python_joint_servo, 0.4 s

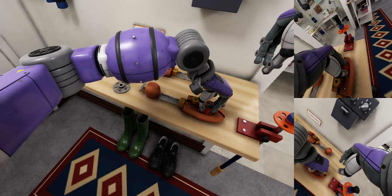R joints 150 60 -96 127 -101 87 -106, 470 -193 231, 0 0 -100, 99 -13 0, 18, tips 15 30 124, 24 63 126, 6 63 125, -10 40 66. L joints 106 15 -80 95 76 -60 1, 475 -131 52, 0 1 -100, -23 97 1, 9, tips 15 -32 124, 23 -58 126, 7 -53 126, -10 -43 56. Torso joints 378. Base. Camera 179 14 404, 65 12 -75, 18 -98 0
right.servo_j([2.625, 1.049, -1.673, 2.220, -1.766, 1.513, -1.852])
right.gripper.move(0.018)
right.move_thumb(0.015, 0.030, 0.124)
right.move_index(0.024, 0.063, 0.126)
right.move_middle(0.006, 0.063, 0.125)
right.move_ring(-0.010, 0.040, 0.066)
left.servo_j([1.849, 0.266, -1.400, 1.656, 1.323, -1.053, 0.023])
left.gripper.move(0.009)
left.move_thumb(0.015, -0.032, 0.124)
left.move_index(0.023, -0.058, 0.126)
left.move_middle(0.007, -0.053, 0.126)
left.move_ring(-0.010, -0.043, 0.056)
torso.move(0.378)
base.move(0.000, 0.000, 0.000)

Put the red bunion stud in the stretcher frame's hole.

right.move_index(0.025, 0.064, 0.125)
right.move_middle(0.006, 0.062, 0.125)
left.gripper.move(0.014)
left.move_thumb(0.016, -0.029, 0.124)
left.move_index(0.023, -0.061, 0.126)
left.move_middle(0.007, -0.055, 0.126)
left.move_ring(-0.010, -0.042, 0.056)
